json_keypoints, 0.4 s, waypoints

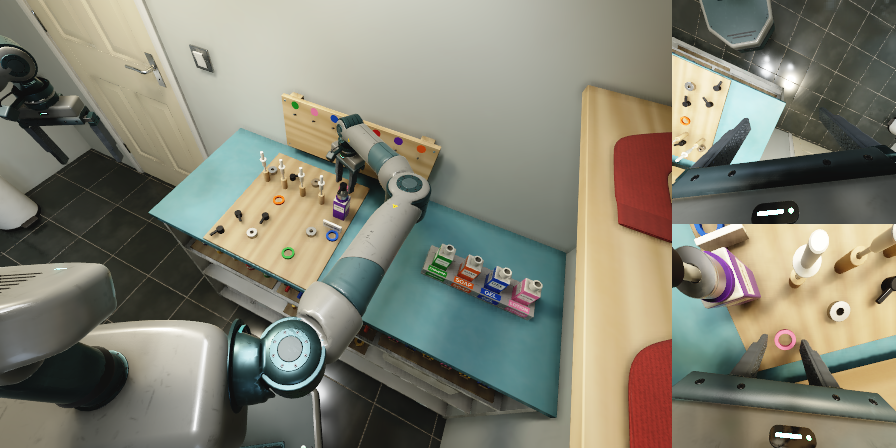R 727 -427 45, 0 0 -100, 85 53 0, 60. L 640 289 307, 0 0 -100, 0 100 0, 128. Base. Camera -26 -279 894, 56 -9 -82, -11 -99 4
{"right": {"points": [727.4, -427.5, 165.0, 692.9, -448.5, 45.1, 760.9, -406.0, 44.9]}, "left": {"points": [640.4, 289.4, 426.7, 640.1, 363.4, 306.7, 640.3, 215.4, 306.7]}, "base": [0.0, 0.0, 0.000]}

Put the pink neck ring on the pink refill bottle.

{"right": {"points": [728.4, -428.5, 144.2, 694.4, -449.6, 24.2, 762.3, -407.1, 24.3]}, "left": {"points": [640.2, 289.3, 426.8, 640.0, 363.3, 306.8, 640.2, 215.3, 306.9]}, "base": [0.0, -0.1, 0.000]}
